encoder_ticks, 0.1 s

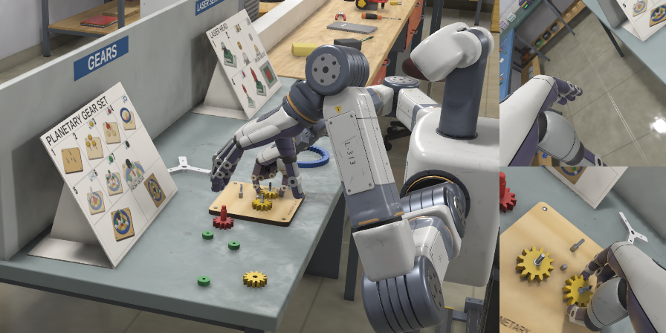R joints 87 69 -86 134 -124 75 -113, 469 -237 28, 0 1 -100, 100 3 0, 24, tips 14 20 124, 14 73 125, 6 45 63, -10 42 56, -22 41 51. L joints 154 87 -89 107 100 -116 23, 322 457 339, 0 0 -100, -100 0 0, 96, tips 15 12 123, 21 -106 124, 4 -106 125, -13 -107 122, -28 -104 102. Torso joints 573. Camera 42 1581 828, 24 -90 -37, -96 -27 5
3033,2835,1065,3569,636,2900,766,24,14,20,124,14,73,125,6,45,63,-10,42,56,-22,41,51,3797,3041,1034,3270,3188,730,2304,96,15,12,123,21,-106,124,4,-106,125,-13,-107,122,-28,-104,102,573

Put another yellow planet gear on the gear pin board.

3053,2826,1081,3570,666,2922,762,30,14,15,124,14,78,125,6,44,66,-10,42,57,-22,41,53,3797,3042,1034,3270,3187,730,2304,96,15,12,123,21,-106,124,4,-106,125,-13,-107,122,-28,-104,102,573
